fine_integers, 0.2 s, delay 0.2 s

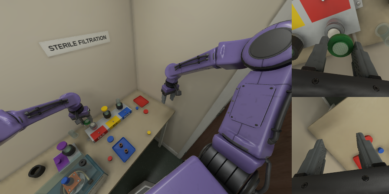R 451 -400 231, 0 0 -100, 8 100 0, 56. L 631 120 133, 7 -1 -100, 19 98 0, 44. Base. Camera 122 -42 696, 63 -36 -69, -50 -87 0
45121,-39997,23107,-1256,-31390,-66,5588,63057,11989,13329,2869,30599,-47,4398,0,0,0

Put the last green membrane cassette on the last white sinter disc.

45114,-39960,23123,-1255,-31389,-68,5588,63166,10539,13514,2857,30564,-96,3962,-6,0,-2
